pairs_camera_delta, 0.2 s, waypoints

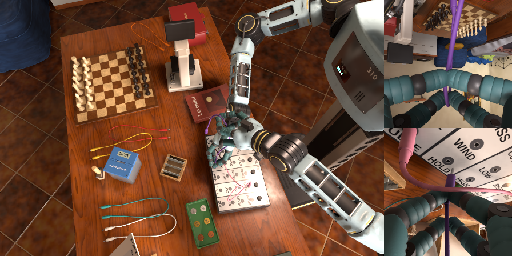R 90 129 1047, -31 83 47, 86 46 -24, 0, tips 19 -7 131, 19 7 131, -19 5 133, -19 -8 133. L 89 -16 790, -59 -34 73, -72 63 -29, 0, tips 19 4 110, 19 -6 110, -19 -7 129, -19 6 129. Base. Camera 1874, -2 -44 -90

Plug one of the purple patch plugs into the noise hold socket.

R: position x=+0 y=+1 z=+5 rotation rx=+0.0 ry=+0.0 rz=+0.1 thumb thumb_x=+0 thumb_y=+5 thumb_z=-1 index index_x=+0 index_y=-6 index_z=+0 middle middle_x=+0 middle_y=-5 middle_z=-2 ring ring_x=+0 ring_y=+8 ring_z=-1 | L: position x=+0 y=+2 z=+4 rotation rx=-0.1 ry=+0.1 rz=-0.1 thumb thumb_x=+0 thumb_y=-14 thumb_z=-13 index index_x=+0 index_y=+21 index_z=-22 middle middle_x=+0 middle_y=+4 middle_z=-1 ring ring_x=+0 ring_y=-4 ring_z=-1
